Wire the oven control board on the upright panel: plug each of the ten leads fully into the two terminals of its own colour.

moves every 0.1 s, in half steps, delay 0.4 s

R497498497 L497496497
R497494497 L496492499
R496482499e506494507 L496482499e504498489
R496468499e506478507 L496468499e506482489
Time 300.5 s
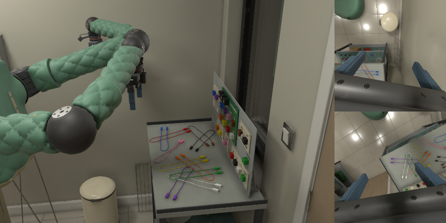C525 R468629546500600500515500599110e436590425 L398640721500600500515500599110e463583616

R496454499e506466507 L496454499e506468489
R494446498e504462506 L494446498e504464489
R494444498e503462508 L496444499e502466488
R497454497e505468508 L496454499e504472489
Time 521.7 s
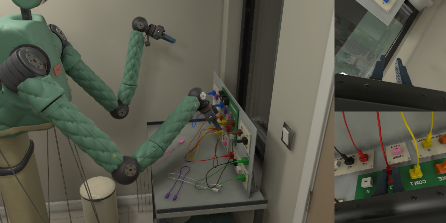C525 R565697613554584505490501600011e452692524 L513610717588547510472534590025e426701688

hold
R501494492502502500500
R503494486
R505494488
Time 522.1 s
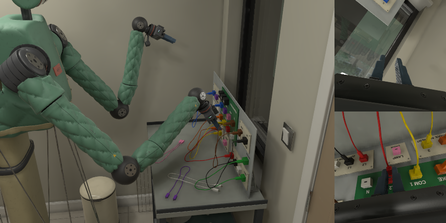C525 R565697613554584505490501600011e452692524 L513610717588547510472534590025e426701688

R505496494
R506496499
R506498499
R508498499500500498500
R508500499
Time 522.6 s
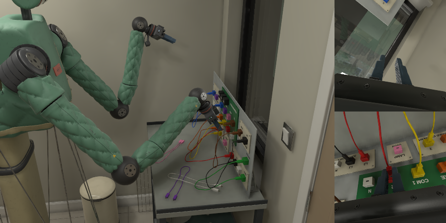C525 R566697612554584505491500600011e452692523 L513610717588547510472534590025e426701688

R510500499500500498500
R512498497
R516498497500500496500
R522498500
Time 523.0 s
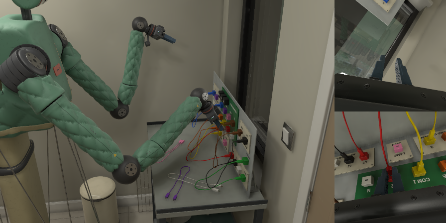C525 R568697612554584505491500600011e453691524 L513610717588547510472534590025e426701688

R526496500
R530498501
R530498501
R520498500
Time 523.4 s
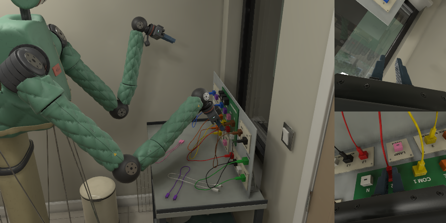C525 R569697612554584505491500600011e454691525 L512610717588547510472534590025e426701688

R514496499
R506496499503500494500
R500496498502500496500e502496496
R496496498502500498500
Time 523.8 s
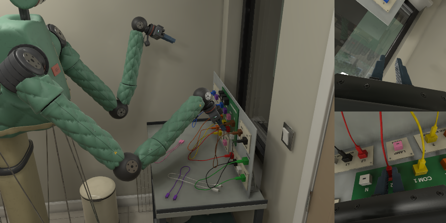C525 R570697612553585504491501600011e455690526 L512610717588547510472534590025e426701688

hold
hold
R494494497500500500500
hold
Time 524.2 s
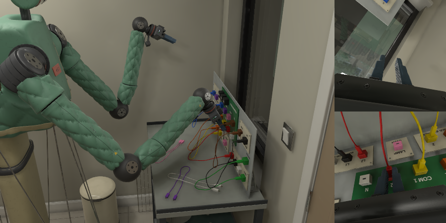C525 R570697612554584505491500600010e455690525 L513611717587547510472534590025e426701688

hold
hold
R494494497500500500514 L495502484500504500500
L497510470500510502500
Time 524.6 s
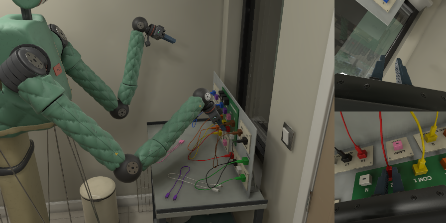C525 R570697612554584505491500600010e455690524 L513610717588547510472534590025e426701688

L497524446502518504500
R492494497 L497538421501526506500
R488492497 L499554398503534508500
R478488496 L498562381505540508500
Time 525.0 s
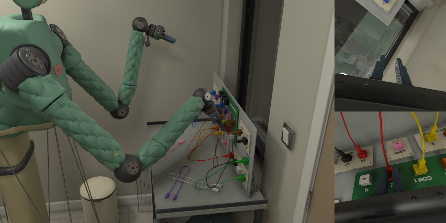C525 R570697612554584505491500600010e454690524 L513610717588547509472534590025e426701687

R455476490 L497568375505544508500e458530456
R431464484500500498500 L495568373505546508500e462528457
R416446469502502496500 L495564373507546509500e453522506
R414430452505504494500 L493566375507546509500e453518530
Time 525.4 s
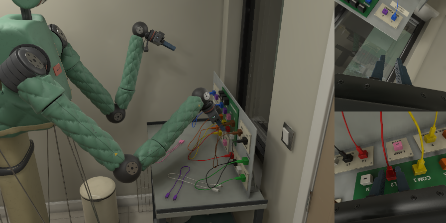C525 R569696612554584505491500600024e454690524 L513619700586551494488532594025e420706682

R419420435507506493500 L493570377507546507500
R428416422507508491500 L493570375507546507500
R435416414507508489500 L495570375509546507500e483510485
R443416413507508489500 L495568377510546505500e489506483
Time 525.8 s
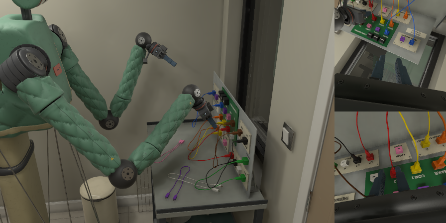C525 R556689608555583505492499600024e449694518 L512634674576557469518527595025e410712677

R456412410507510487500 L493568377510546503500e495504486
R470404409507510487500 L492568379510546503500e501502486
R486404408505508486500 L492566383512546501500e509498487
R498400407505508484500 L492566385512546501500e515494487
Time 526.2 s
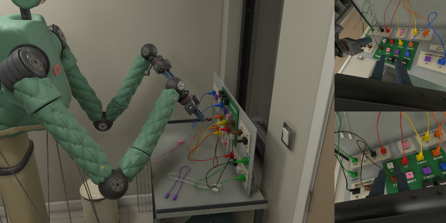C525 R540672593562579507496495600024e442696505 L511650647559563450547523585025e403715677

R502400408507508485500 L492568385510546499500e521494486
R500398408507508485500 L492568385510546499500e526492482
R498402411505508484500 L492566389510546497500e532488479
R495404413503508484500 L491564391510546497500e536486477
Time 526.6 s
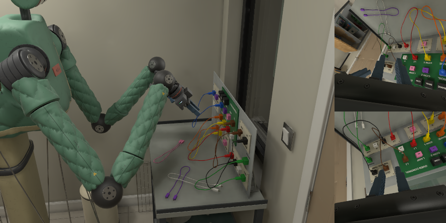C525 R534653573569572506502489599024e439694492 L510665621539569439573518566025e402716674

R495412423503508486500 L492566387510546495500e542484474
R497428438503506488500 L492566387508546495500e547480468
R495450459503504492500 L494566389509546493500e549478462
R494470477500502496500 L495564393509546493500e552476458
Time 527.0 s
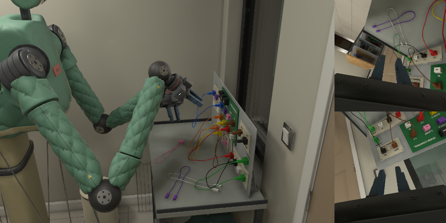C525 R534635556576564506506484599024e439687481 L509678599520574435589514543025e405715670

R495486494 L495564393509546493500e556472453
R498494500 L495566395507544491500e555468449
L495574395505544490500e549468444
L496578409505538490500e543470445
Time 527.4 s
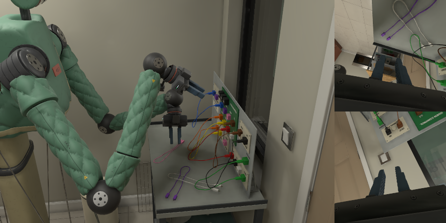C525 R534618540582557504509481598024e440682474 L507694574500578437599508510025e414712664

R496496504 L496582435503528494500e526480456
L497576466502516496500e510490473
L499558490
L500534500
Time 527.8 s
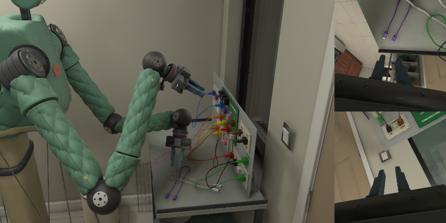C525 R534616537583556503509481598024e440681473 L507711547483582446596502473025e424706653

L498514504
L498502502
hold
hold
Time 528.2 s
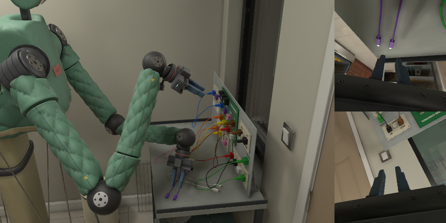C525 R533616537583556503509481598024e440681473 L506728537477584451591500459025e426704648

hold
hold
L497496506
R495494506 L497496508
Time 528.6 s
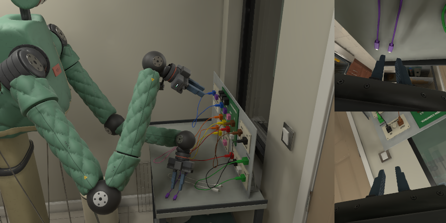C525 R533616538583556503509481598024e440681473 L506730537478584451591500459025e425705648

R495494508 L497498508
hold
hold
hold
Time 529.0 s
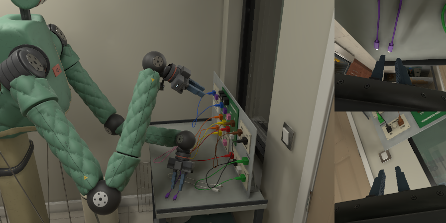C525 R533616537583556503509481598024e440681473 L506730537478584451591500459025e425705648

L496504498
L494514495498498500500
L493528493498496500500
L491536491500494500500
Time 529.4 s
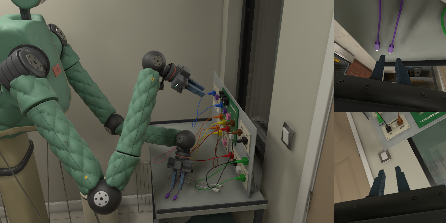C525 R533615538583556503509481598024e440681473 L506730538478584451591500459025e425705649

L493532493
L496522500
L498510502
hold
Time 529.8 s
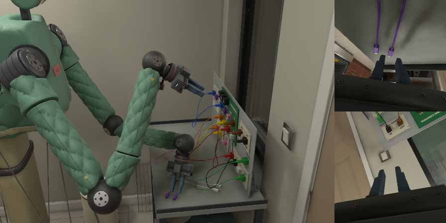C525 R533616538583556503509481598024e440681473 L506735537479584449592500461025e423706648

hold
hold
L498496502500500498476
hold
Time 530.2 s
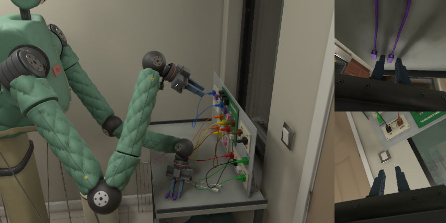C525 R533616538583556503509481598024e441681473 L505739536479584449593500462025e422707647

hold
hold
hold
hold
L496486502
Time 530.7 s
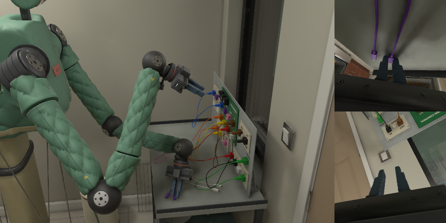C525 R533615538583556503509481598024e441681473 L505739536480584450593499462011e422707648

L496472502498498500500
L492450503498496500500
L486430503500496500500
L478404504500492500500
L471390506500490502500e503498490
L469382507500488502500
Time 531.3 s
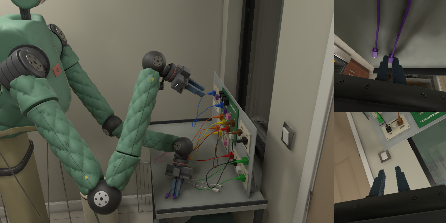C525 R533616538583556503509481598024e440681473 L505737536480584449593499463011e422707648

L473382512500486500500
L478382524500484500500
L483384537500482500500e512492497
L490388547500480502500e532482525
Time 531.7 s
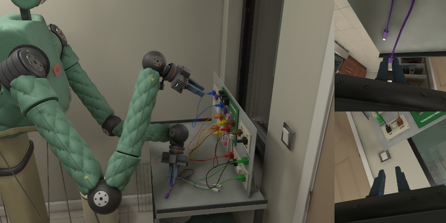C525 R533616538583556503509481598024e440681473 L501718537483584448595499468011e421707649

L493392554500480502500e561466563
L497392560500478500500e575452585
L495394560498478500500e575444587
L495392558498478500500e579432589
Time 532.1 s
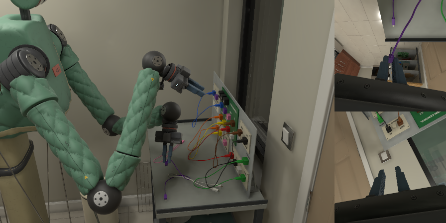C525 R533615538583556503509481598024e441681473 L496693541490584446598499480011e422707649

L495396556500480502500e579422589
L496406550500482502500e561434565
L497428540500486502500e542450546
L496450528500490500500e533458537
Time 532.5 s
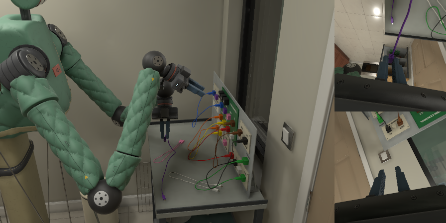C525 R533616538583556503509481598024e441681473 L496671553499584445600499497011e435698666

L496466518500494500500e525466532
L497484510
hold
hold
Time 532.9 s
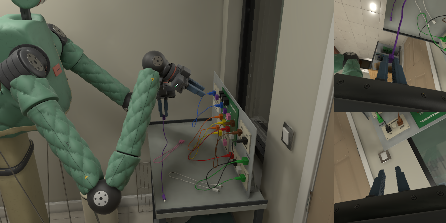C525 R533616538583556503509481598024e440681473 L495653563505584445600500510011e448685681

hold
R496496502
hold
hold
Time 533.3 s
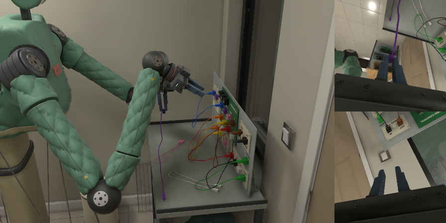C525 R533616538583556503509481598024e440681473 L495648566507584446599500514011e451680685

L496498502
hold
hold
hold
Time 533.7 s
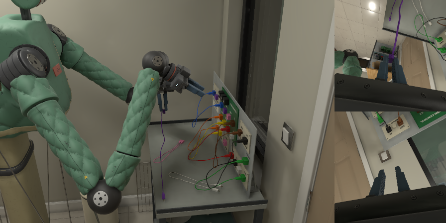C525 R533616538583556503509481598024e440681473 L495648566507584446599500514011e451680685

hold
hold
hold
hold
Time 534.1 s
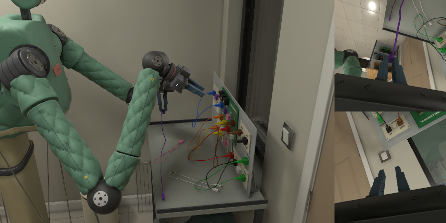C525 R533616538583556503509481598024e440681473 L495648566507584446599500514011e451680685

hold
hold
hold
hold
